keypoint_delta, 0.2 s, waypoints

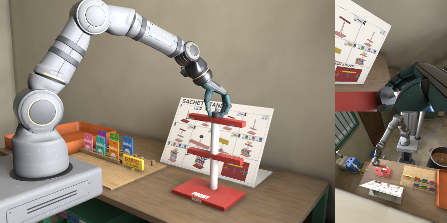R 160 205 1044, -1 100 0, 99 1 15, 25, tips 11 20 104, 18 57 105, 3 57 105. Base. Camera 481, 0 19 98, 100 -1 0

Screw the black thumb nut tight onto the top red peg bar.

R501499500495501500504501500t500499500i500501500m500501500 B500500500
